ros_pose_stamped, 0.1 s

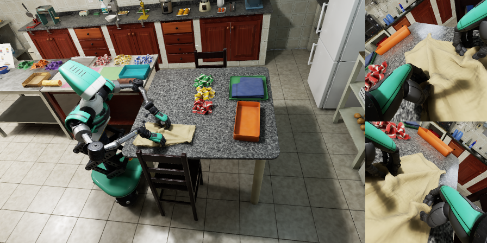R 553 -99 797, -2 14 -99, 98 18 1, 22, tips 16 31 123, 21 67 125, 4 68 124, -13 68 122, -28 69 109. L 555 58 797, 0 -14 -99, -99 17 -2, 8, tips 17 -43 118, 21 -63 123, 4 -69 123, -12 -74 121, -28 -75 109. Base. Camera 1069 -1245 2109, -19 71 -68, 98 14 -13
right_pose: {position: {x: 0.5534, y: -0.0992, z: 0.7970}, orientation: {x: -0.640, y: -0.766, z: -0.046, w: 0.051}}
right_gripper: {position: 0.0215}
right_thumb: {thumb_x: 0.0160, thumb_y: 0.0310, thumb_z: 0.1228}
right_index: {index_x: 0.0205, index_y: 0.0672, index_z: 0.1247}
right_middle: {middle_x: 0.0042, middle_y: 0.0679, middle_z: 0.1236}
right_ring: {ring_x: -0.0127, ring_y: 0.0678, ring_z: 0.1221}
right_little: {little_x: -0.0280, little_y: 0.0688, little_z: 0.1093}
left_pose: {position: {x: 0.5552, y: 0.0582, z: 0.7971}, orientation: {x: 0.644, y: -0.762, z: 0.051, w: 0.045}}
left_gripper: {position: 0.0084}
left_thumb: {thumb_x: 0.0171, thumb_y: -0.0428, thumb_z: 0.1179}
left_index: {index_x: 0.0207, index_y: -0.0632, index_z: 0.1228}
left_middle: {middle_x: 0.0041, middle_y: -0.0692, middle_z: 0.1232}
left_ring: {ring_x: -0.0125, ring_y: -0.0744, ring_z: 0.1214}
left_little: {little_x: -0.0278, little_y: -0.0747, little_z: 0.1092}
base: {forward: 0.0000, left: 0.0000, turn_left: 0.000}

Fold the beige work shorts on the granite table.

right_pose: {position: {x: 0.5518, y: -0.1003, z: 0.7915}, orientation: {x: -0.641, y: -0.764, z: -0.042, w: 0.055}}
right_gripper: {position: 0.0465}
right_thumb: {thumb_x: 0.0149, thumb_y: 0.0150, thumb_z: 0.1248}
right_index: {index_x: 0.0205, index_y: 0.0781, index_z: 0.1257}
right_middle: {middle_x: 0.0042, middle_y: 0.0789, middle_z: 0.1256}
right_ring: {ring_x: -0.0127, ring_y: 0.0788, ring_z: 0.1211}
right_little: {little_x: -0.0270, little_y: 0.0808, little_z: 0.1093}
left_pose: {position: {x: 0.5548, y: 0.0590, z: 0.7927}, orientation: {x: 0.645, y: -0.761, z: 0.048, w: 0.048}}
left_gripper: {position: 0.0104}
left_thumb: {thumb_x: 0.0161, thumb_y: -0.0358, thumb_z: 0.1219}
left_index: {index_x: 0.0207, index_y: -0.0608, index_z: 0.1232}
left_middle: {middle_x: 0.0041, middle_y: -0.0642, middle_z: 0.1242}
left_ring: {ring_x: -0.0125, ring_y: -0.0634, ring_z: 0.1214}
left_little: {little_x: -0.0278, little_y: -0.0647, little_z: 0.1092}
base: {forward: 0.0000, left: -0.0001, turn_left: 0.000}
